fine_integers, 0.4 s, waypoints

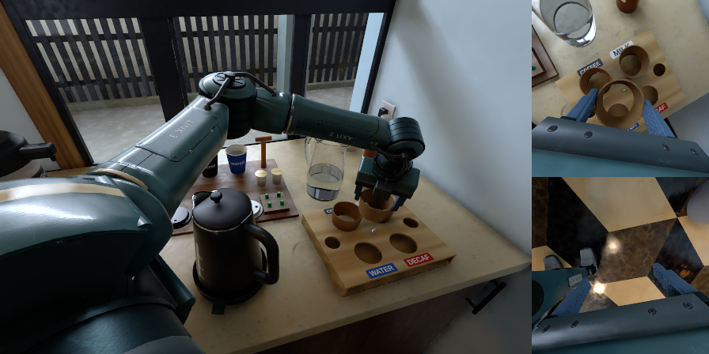R 91 -360 488, 0 -1 -100, 2 -100 1, 110. L 599 182 1020, 33 10 -94, 31 -95 0, 75. Base. Head 44 37. Camera 92 61 1422, 58 56 -60, 69 -72 0
9099,-35996,48794,31267,298,15,11000,59885,18172,102015,-30047,-4695,-5338,7530,0,0,0,7677,6390

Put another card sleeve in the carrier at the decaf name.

9088,-35942,48754,31272,302,20,11000,63552,10212,99308,-30467,-3011,-5362,7338,0,-15,-5,7671,6390
